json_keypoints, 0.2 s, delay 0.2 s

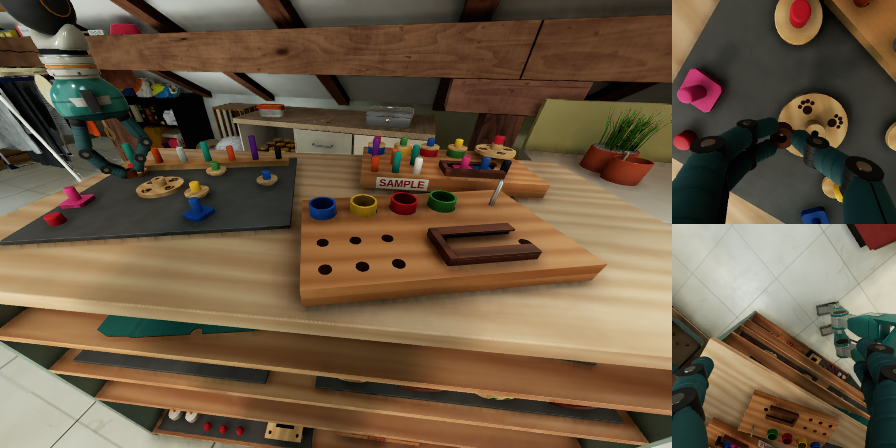R 360 -295 334, 0 1 -100, -98 21 1, 126, tips 0 -75 146, 12 74 147, -12 74 147. L 178 656 65, 0 0 -100, 100 -2 0, 11, tips 0 15 145, 12 -13 147, -12 -14 146. Base. Head 46 36. Camera 169 63 238, 56 58 -59, 72 -70 0
{"right": {"points": [360.8, -295.8, 454.4, 431.8, -309.7, 333.9, 288.8, -279.6, 334.8], "thumb": [0.0, -74.9, 145.6], "index": [11.5, 73.6, 146.7], "middle": [-11.5, 73.6, 146.7]}, "left": {"points": [177.6, 655.5, 185.0, 193.2, 655.3, 65.0, 162.0, 655.9, 65.0], "thumb": [0.0, 14.9, 145.3], "index": [11.5, -12.9, 146.6], "middle": [-11.5, -14.0, 146.4]}, "base": [0.0, 0.0, 0.000], "head": [0.800, 0.627]}

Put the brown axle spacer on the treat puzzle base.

{"right": {"points": [360.4, -295.9, 455.2, 431.6, -309.6, 334.9, 288.6, -279.6, 335.6]}, "left": {"points": [241.8, 574.3, 194.7, 251.3, 575.8, 74.7, 231.4, 573.4, 74.7], "thumb": [0.0, 7.8, 142.9], "index": [11.5, -7.5, 144.7], "middle": [-11.5, -8.5, 144.5]}, "base": [-0.1, 0.0, 0.000], "head": [0.798, 0.626]}
